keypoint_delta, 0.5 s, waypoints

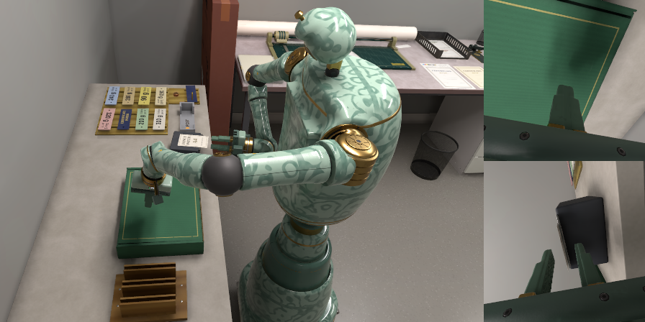R -30 931 1236, -100 -1 2, -1 100 1, 30. L -210 877 836, -18 97 13, -98 -17 -11, 0. Base. Camera 1823, 6 63 77, 100 -9 0

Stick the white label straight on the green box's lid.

R472498497500500500500500500 L500500500 B500500500
